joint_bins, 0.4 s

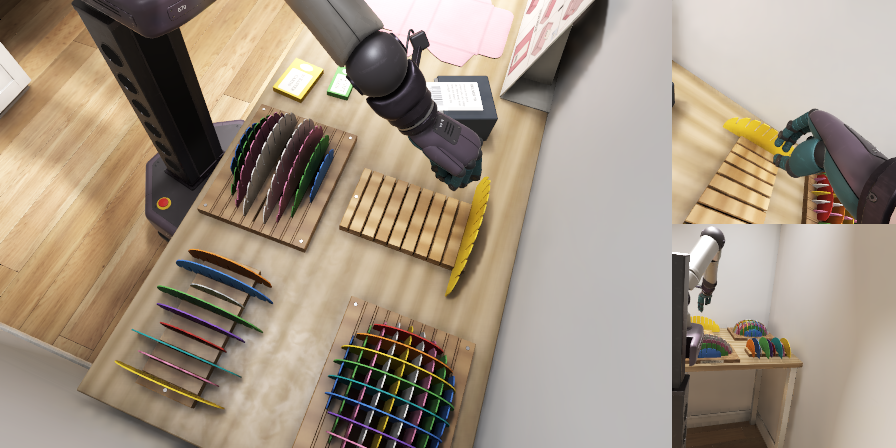R joints 23 51 21 80 18 11 -44, 723 -35 171, 12 4 -99, 97 22 13, 9, tips 15 35 125, 24 59 125, 6 59 125, -10 41 66, -21 39 59. Torso joints 741. Base. Camera 778 -460 754, -23 38 -90, 82 57 3

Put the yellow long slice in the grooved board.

106 165 110 77 139 138 127 23 128 128 128 128 128 128 128 128 128 128 128 128 128 128 128 128 128 128 128
